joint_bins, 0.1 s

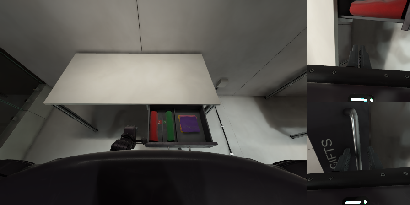R joints -28 13 -42 56 48 26 -52, 229 -195 770, 89 0 -45, -45 0 -89, 38. L joints -34 31 -40 127 35 -43 -78, 323 112 994, 63 -12 -76, -77 0 -64, 3. Torso joints 945. Base. Head 0 58. Camera 119 0 1642, 53 0 -85, 0 -100 0

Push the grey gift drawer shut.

128 128 128 128 128 128 128 72 128 128 128 128 128 128 128 16 128 128 128 128 128 128
